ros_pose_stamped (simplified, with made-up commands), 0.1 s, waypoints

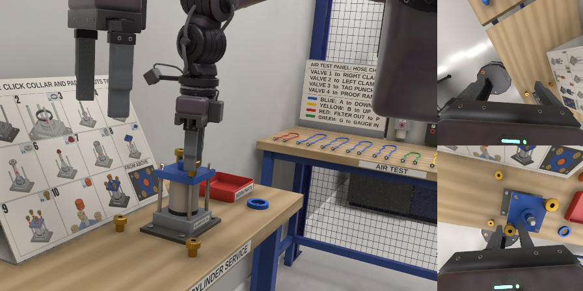R 447 -32 144, 0 0 -100, 29 -96 0, 33. L 392 273 286, 0 0 -100, 86 -50 0, 110. Base. Camera 26 678 358, 45 -87 -21, -88 -48 8
right_pose: {position: {x: 0.4472, y: -0.0321, z: 0.1439}, orientation: {x: -0.989, y: -0.147, z: -0.002, w: 0.001}}
right_gripper: {position: 0.0333}
left_pose: {position: {x: 0.3918, y: 0.2733, z: 0.2865}, orientation: {x: 0.867, y: 0.498, z: 0.001, w: 0.000}}
left_gripper: {position: 0.1100}
base: {forward: 0.0000, left: 0.0000, turn_left: 0.000}

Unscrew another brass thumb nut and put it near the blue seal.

right_pose: {position: {x: 0.4473, y: -0.0323, z: 0.1438}, orientation: {x: -0.989, y: -0.149, z: -0.002, w: 0.001}}
right_gripper: {position: 0.0003}
left_pose: {position: {x: 0.3920, y: 0.2731, z: 0.2865}, orientation: {x: 0.866, y: 0.499, z: 0.001, w: -0.001}}
base: {forward: 0.0001, left: 0.0001, turn_left: 0.000}
